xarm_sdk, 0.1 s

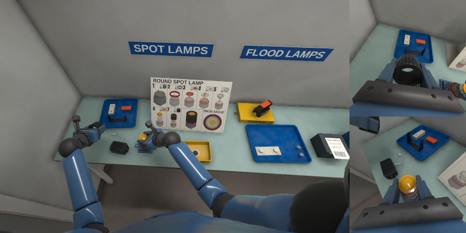R 530 97 98, 46 61 -64, 80 -61 0, 43. L 583 315 157, 76 -9 -64, -12 -99 0, 58. Base. Camera 101 -9 887, 56 -7 -82, -13 -99 0
right.set_servo_cartesian([530.2, 96.9, 97.6, -179.8, -50.0, 52.5])
right.set_gripper_position(392)
left.set_servo_cartesian([582.8, 315.1, 156.6, 179.9, -50.0, -6.7])
left.set_gripper_position(521)
base.move(0.0, 0.0, 0.0)

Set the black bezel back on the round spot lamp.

right.set_servo_cartesian([530.2, 97.1, 96.3, -179.7, -49.8, 52.5])
right.set_gripper_position(564)
left.set_servo_cartesian([583.0, 315.2, 156.6, 179.9, -50.0, -6.7])
left.set_gripper_position(434)
base.move(0.1, 0.1, 0.0)
